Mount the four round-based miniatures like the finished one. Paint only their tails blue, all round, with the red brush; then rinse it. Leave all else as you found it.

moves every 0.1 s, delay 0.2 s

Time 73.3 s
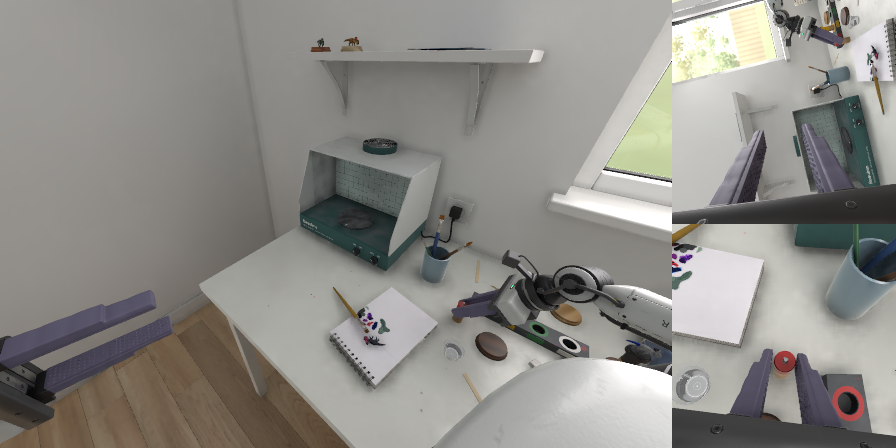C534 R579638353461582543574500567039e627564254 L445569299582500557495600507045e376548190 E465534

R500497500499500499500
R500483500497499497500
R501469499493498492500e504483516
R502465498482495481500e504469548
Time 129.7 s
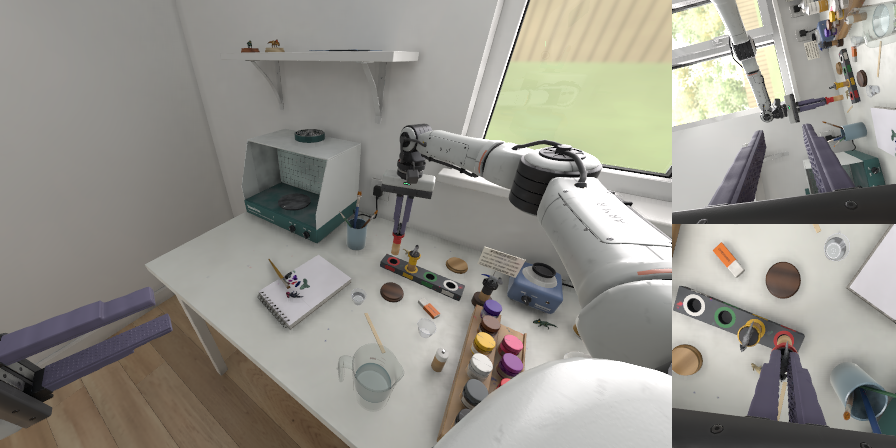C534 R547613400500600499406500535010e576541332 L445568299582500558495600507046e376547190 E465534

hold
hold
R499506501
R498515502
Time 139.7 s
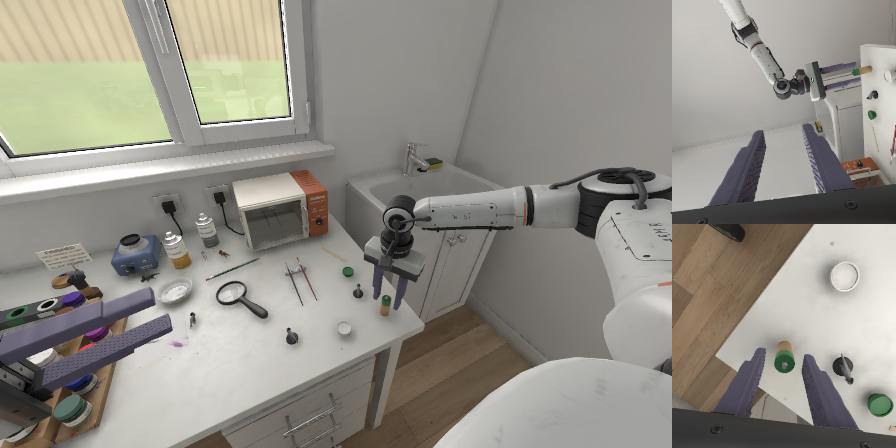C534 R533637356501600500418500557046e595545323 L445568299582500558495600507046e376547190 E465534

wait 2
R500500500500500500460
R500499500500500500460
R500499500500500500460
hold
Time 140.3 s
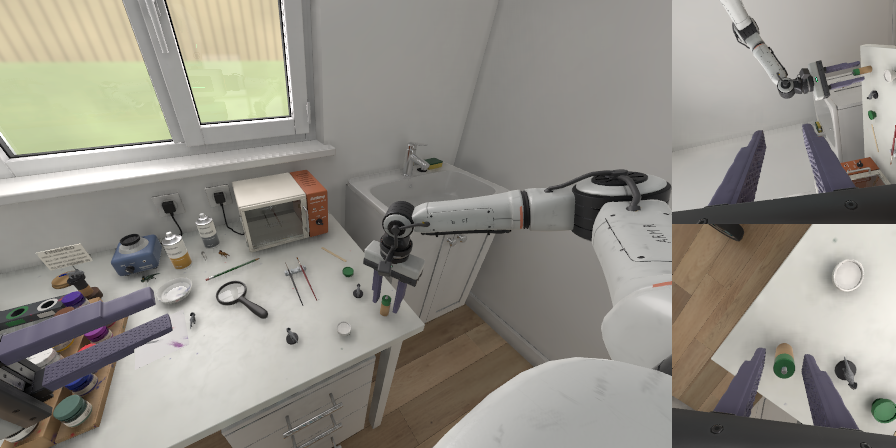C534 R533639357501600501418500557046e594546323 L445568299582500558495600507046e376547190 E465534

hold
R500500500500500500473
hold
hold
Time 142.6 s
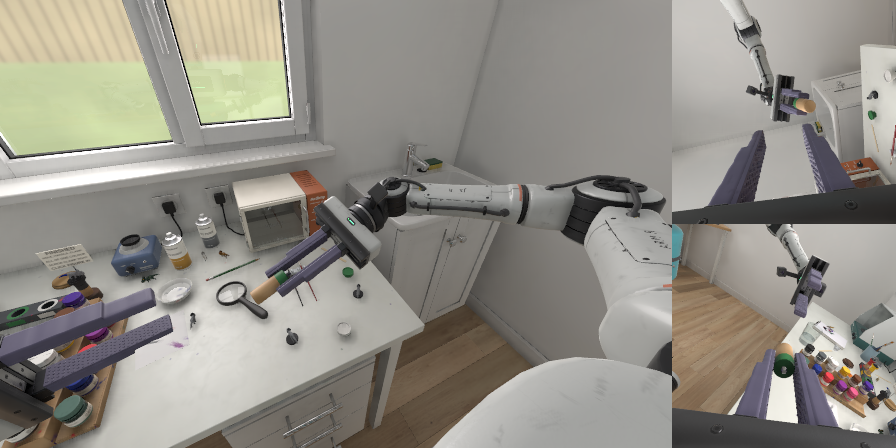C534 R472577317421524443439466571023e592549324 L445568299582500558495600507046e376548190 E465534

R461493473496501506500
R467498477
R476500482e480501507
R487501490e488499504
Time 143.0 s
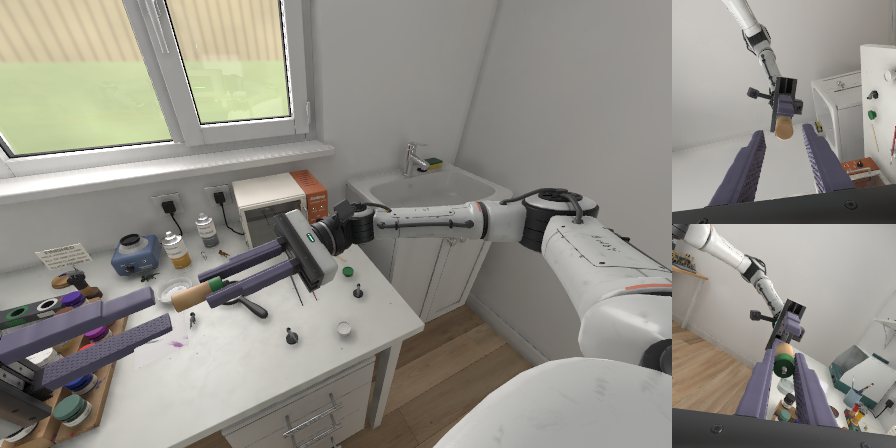C534 R453568305418501442446465576023e581556329 L445568299582500558495600507046e376548190 E465534

hold
hold
hold
R500500500 L500500500500500500460
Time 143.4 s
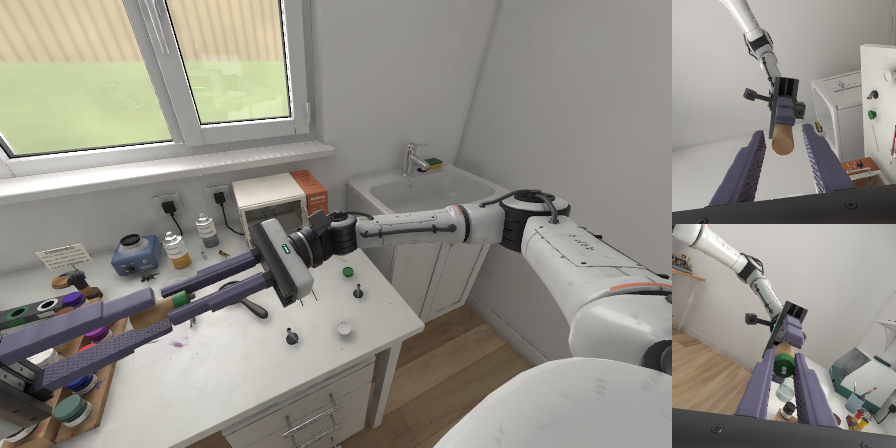C534 R446568300418501443446465577023e575557331 L445568299582500558495600507046e376548190 E465534

L500500500500500500460
L500500500500500500460
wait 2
L500500500500500500470
hold
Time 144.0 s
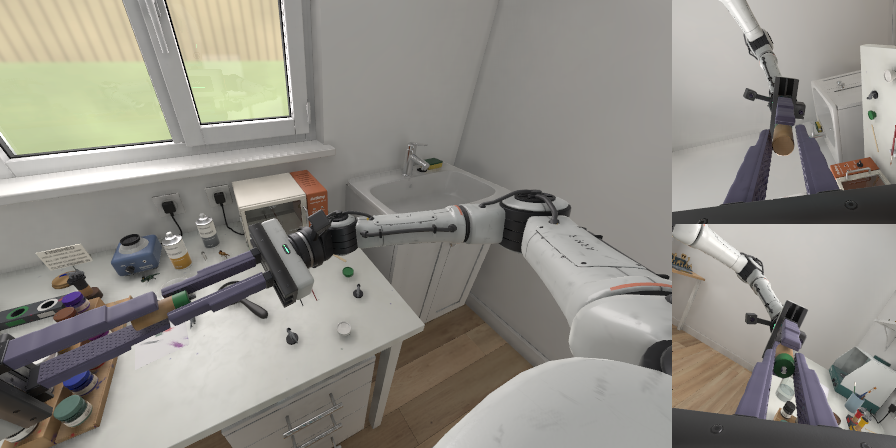C534 R446569300418501443446465577023e576557331 L445568299582500558495600507023e376548190 E465534

hold
hold
hold
R500499500500499500529
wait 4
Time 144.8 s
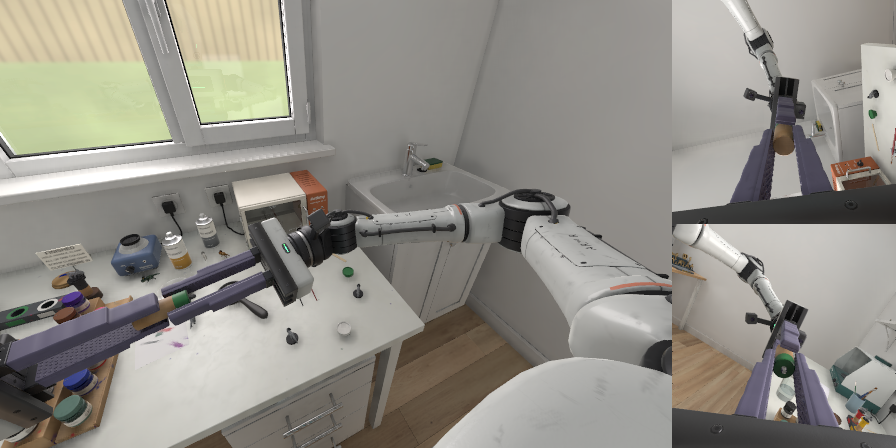C534 R446568300419501442445465576033e575557331 L445568299581500558495600507023e376548189 E465534

hold
R508501506
R521501515
R533503526502500499500
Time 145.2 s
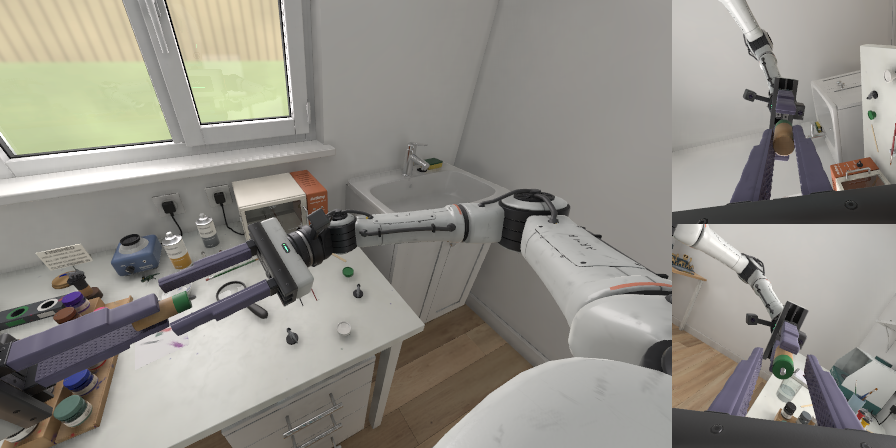C534 R447568300419501442445465576052e575557331 L445568299582500558495600507023e376548190 E465534

R540508535505500496500
R539517541511500492500
R533527544517499487500e511480497
R529533547521497484500
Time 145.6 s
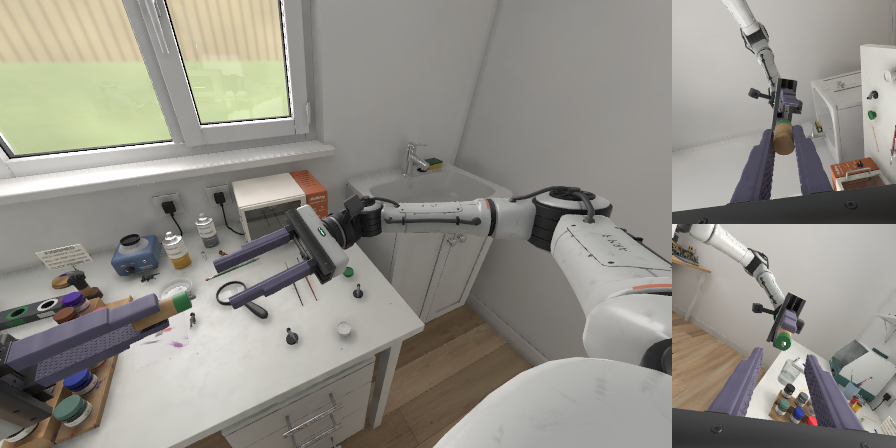C534 R462571313418508443444463574052e585554328 L445568299582500558495600507023e376548190 E465534

R528535550524496482500
R528537550524496481500
R528537551524496480500
R528536551524495480500
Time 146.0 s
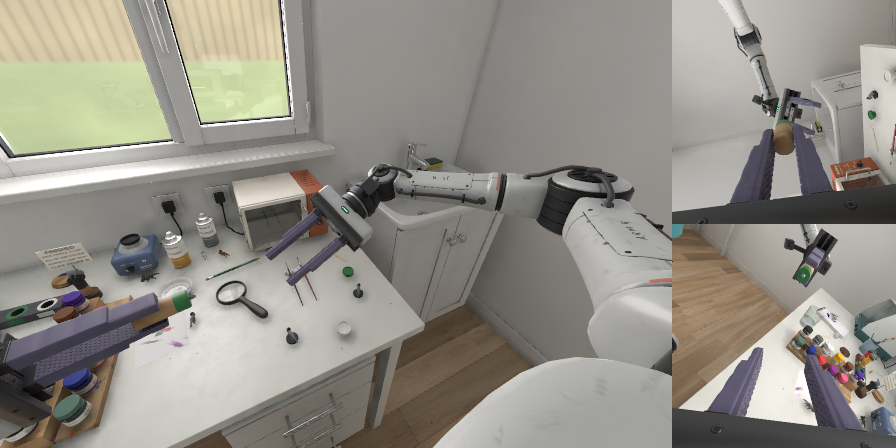C534 R475585334427544448432456559052e587547328 L445568299582500558495600507023e376548190 E465534

R529535552523493480500e477486509
R530535552522492479500e474486509
R530534553522492479500
R530533553522492478500
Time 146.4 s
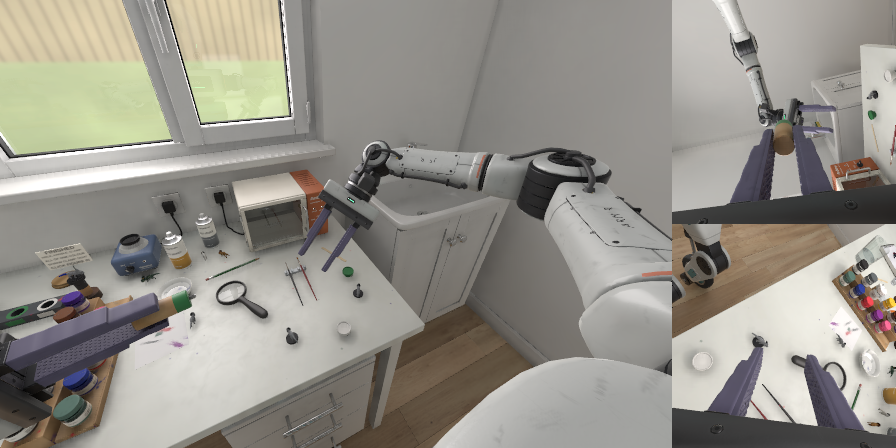C534 R488601357449578464415462537052e579542331 L445568299582500558495600507023e376548190 E465534

R531532553521491478500
R529533550519491479500
R525537544516492481500
R518539532512494485500
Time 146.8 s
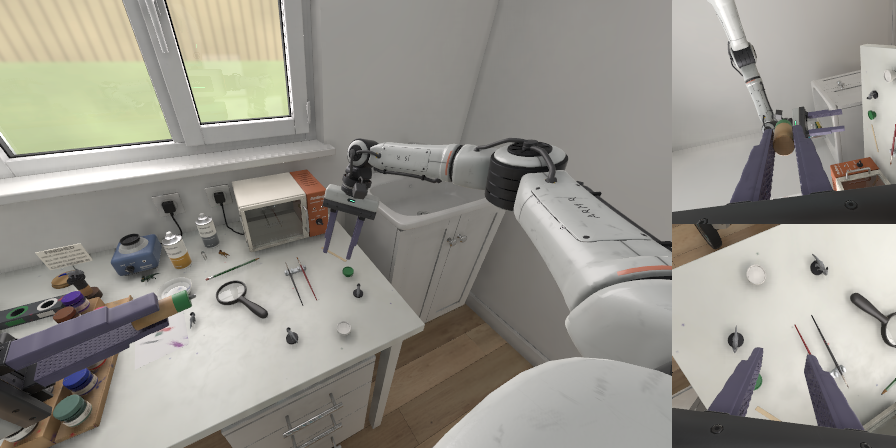C534 R502615380481597486403484517052e567539334 L445568299582500558495600507023e376548190 E465534

R510539518507496491500
R503530508
R500514503502499499500
hold
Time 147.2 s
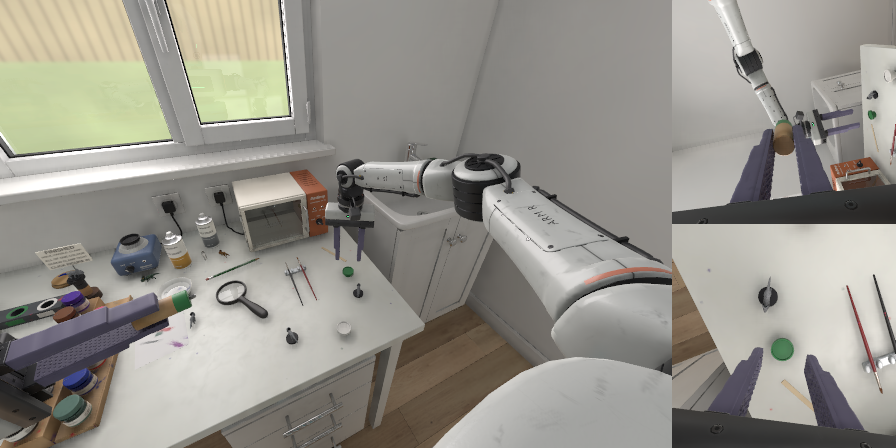C534 R509631391500600499400500508052e556544336 L445568299582500558495600507023e376548189 E465534

hold
hold
R500516501500501500500
R501530502
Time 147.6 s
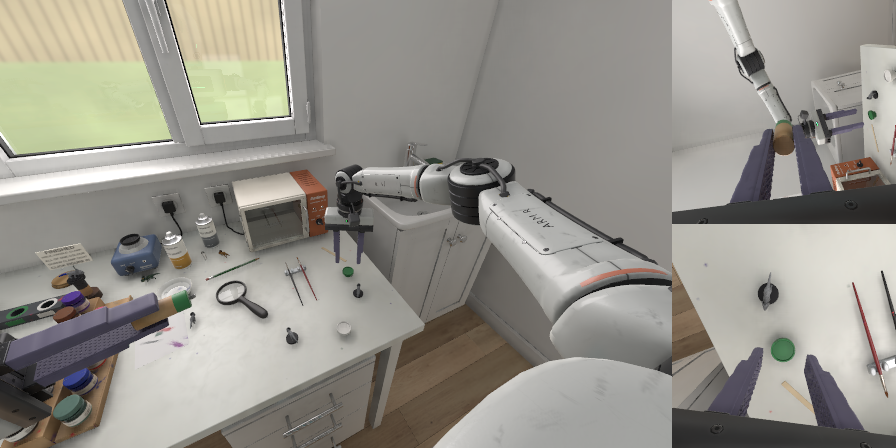C534 R509633392500600500400500508052e555546336 L445568299582500558495600507023e376548190 E465534

R501532501e490514499
R500525500500500501500
R500513500
hold
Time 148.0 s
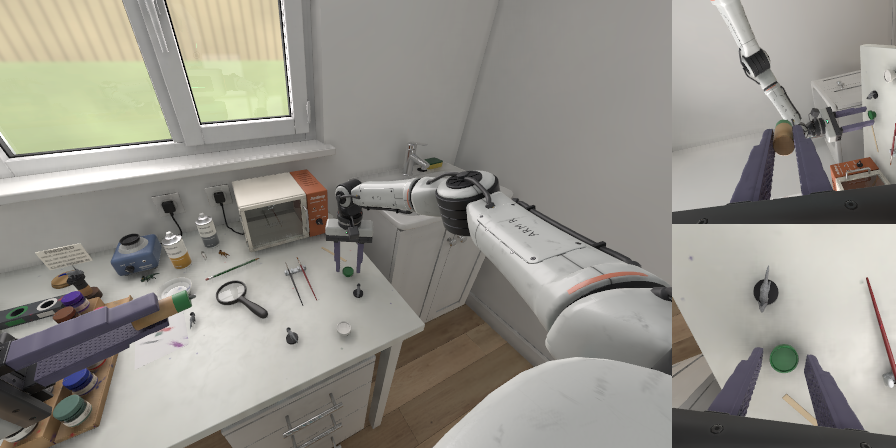C534 R509644392500600500400500509052e552551335 L445568299582500558495600507023e376548189 E465534

hold
R500500500
R500500500500500500460
R500500500500500500460
R500500500500500500460
hold
R500500500500500500460
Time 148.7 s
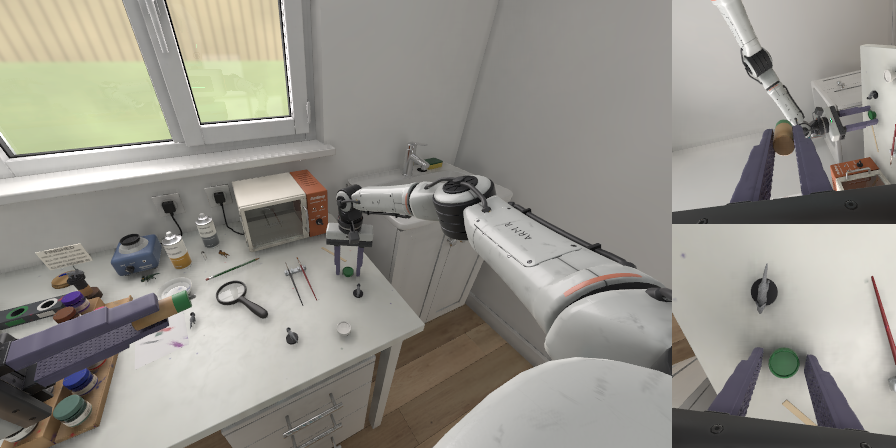C534 R509646392500600500400500509052e551553335 L445568299582500558495600507023e376548190 E465534

R500500500500500500490
R500500500500500500490
R500500500500500500490
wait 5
R500483500
R499465498499500501500
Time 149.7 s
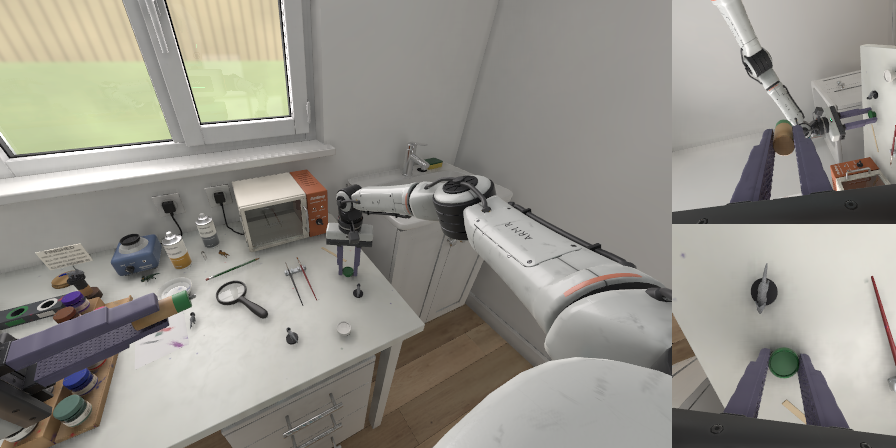C534 R509646392500600500400500509035e551553335 L445568299582500558495600507023e376548190 E465534

R494453489496500505500
R488450478493500510500
R480454466489500516500
R475461455484500520500
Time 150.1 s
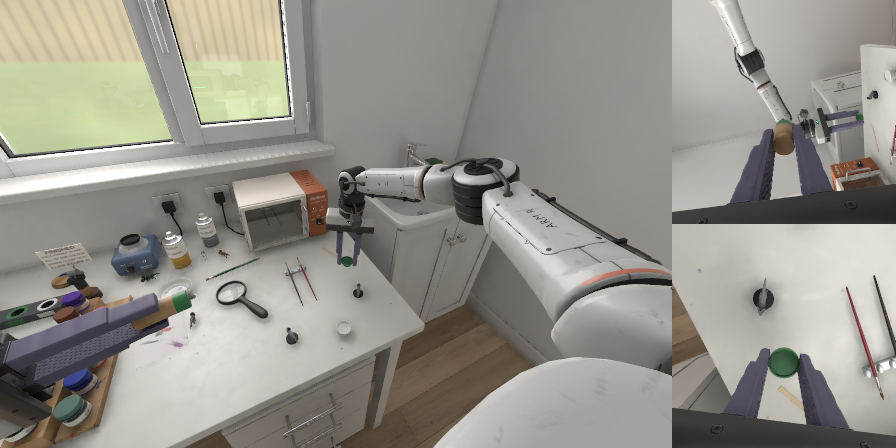C534 R507630389494600497401495509035e556546336 L445568299582500558495600507023e376548190 E465534

R472464450482500523500
R471464449482500524500e530503492
R472463449482500524500e527504492
R472462450483499524500e525507491
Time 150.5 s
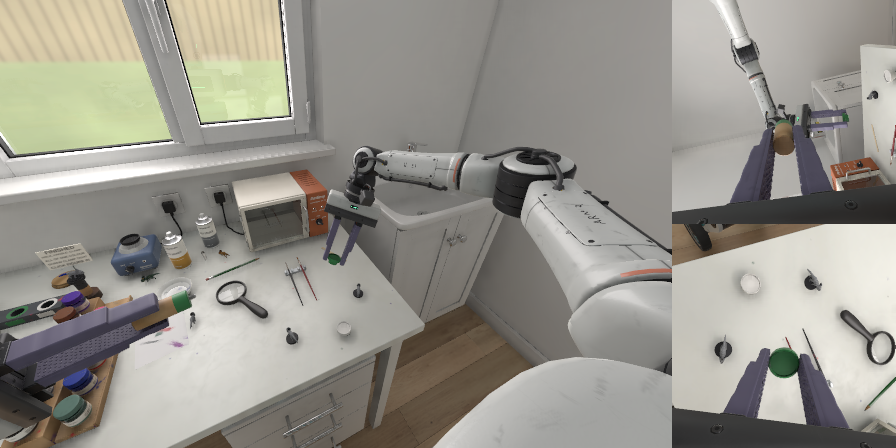C534 R496613370465591476406467513035e571542333 L445568299582500558495600507023e376548190 E465534

R472461450483499524500e524511490
R473461450482500525500e521512491
R474460451482500525500e520511490
R474459452482500524500e516512491
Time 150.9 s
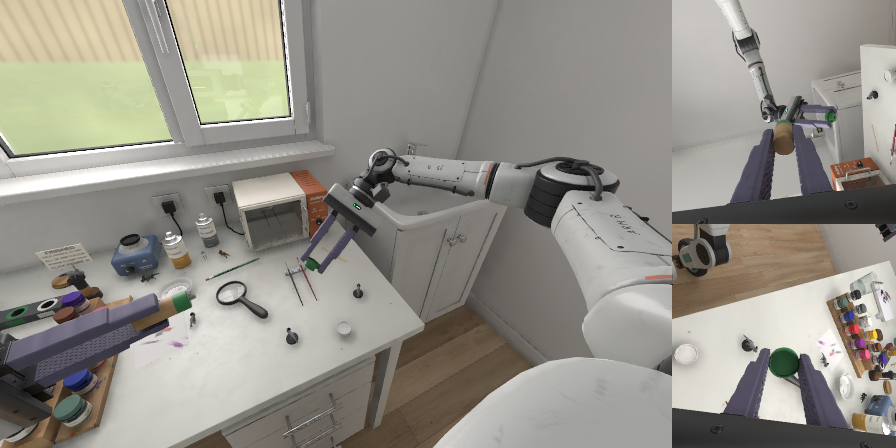C534 R484596348437564456423441524035e582545330 L445568299582500558495600507023e376548190 E465534

R474459452482500524500e511514493
R475461454483500524500e507513495
R474467458486500520500
R471474461489500515500
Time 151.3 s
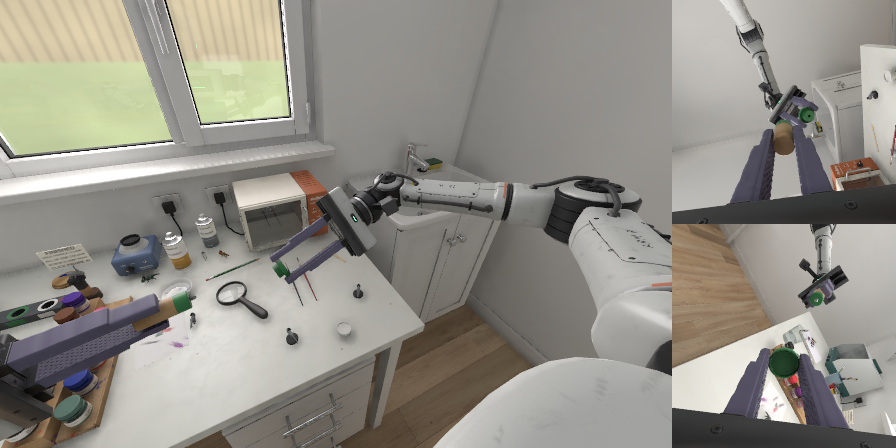C534 R473579326421525444447426542035e590550326 L445569299582500558495600507023e376548190 E465534

R471484467493500509500
R474493476497500505500
R484498488499500502500
R495500496
